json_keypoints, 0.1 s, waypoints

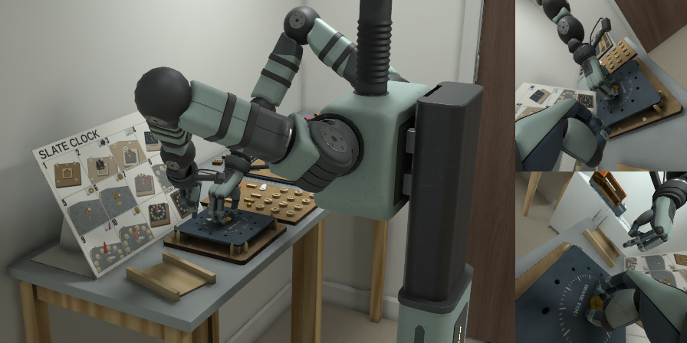R 404 -25 50, -1 -1 -100, 25 97 -1, 18, tips 13 24 104, 20 54 105, 5 55 104, -9 35 49. L 407 110 110, 1 0 -100, -42 91 0, 0, tips 18 -37 67, 14 -41 105, 5 -36 62, -8 -34 55. Base. Camera -424 1337 741, 45 -83 -34, -88 -48 0
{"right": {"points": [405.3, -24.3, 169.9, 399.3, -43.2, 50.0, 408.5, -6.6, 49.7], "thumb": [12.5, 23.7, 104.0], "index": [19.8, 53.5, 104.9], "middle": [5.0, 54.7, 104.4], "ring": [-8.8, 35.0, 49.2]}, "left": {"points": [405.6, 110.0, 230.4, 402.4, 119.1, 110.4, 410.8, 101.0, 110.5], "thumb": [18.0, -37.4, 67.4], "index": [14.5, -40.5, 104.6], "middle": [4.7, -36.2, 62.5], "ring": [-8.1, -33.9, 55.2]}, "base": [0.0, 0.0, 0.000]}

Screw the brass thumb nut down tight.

{"right": {"points": [404.7, -23.9, 169.3, 395.6, -31.9, 49.4, 412.6, -16.8, 49.2], "thumb": [15.5, 36.7, 100.0], "index": [18.8, 47.5, 102.9], "middle": [5.0, 49.7, 102.4], "ring": [-8.8, 35.2, 48.9]}, "left": {"points": [405.7, 110.2, 230.5, 402.5, 119.4, 110.4, 410.9, 101.2, 110.5], "thumb": [18.0, -37.3, 67.3], "index": [14.4, -40.4, 105.3], "middle": [4.7, -36.2, 62.4], "ring": [-8.1, -33.0, 56.5]}, "base": [0.7, 0.0, 0.000]}
